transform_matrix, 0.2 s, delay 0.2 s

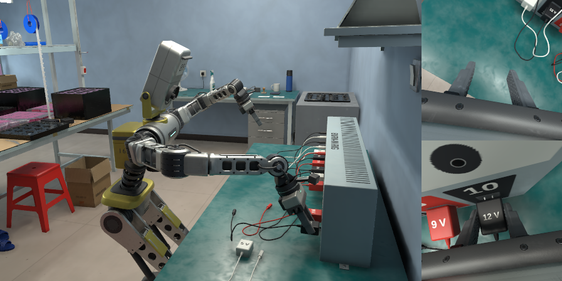R 639 -418 69, 50 -7 -86, -14 -99 0, 39. L 451 352 205, 54 11 -84, 20 -98 0, 54. Base. Camera 526 -1415 605, -17 95 -27, 99 17 -3
right matrix: 0.853 -0.141 0.503 0.639 -0.122 -0.990 -0.071 -0.418 0.508 -0.001 -0.862 0.069; gripper: 0.039
left matrix: 0.820 0.202 0.535 0.451 0.168 -0.979 0.112 0.352 0.547 -0.002 -0.837 0.205; gripper: 0.054
base: 0.000 0.000 0.000

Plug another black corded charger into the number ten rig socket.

right matrix: 0.858 -0.135 0.496 0.639 -0.118 -0.991 -0.066 -0.416 0.500 -0.002 -0.866 0.068; gripper: 0.000
left matrix: 0.820 0.202 0.536 0.450 0.168 -0.979 0.112 0.352 0.548 -0.001 -0.837 0.206
base: 0.000 0.000 -0.001
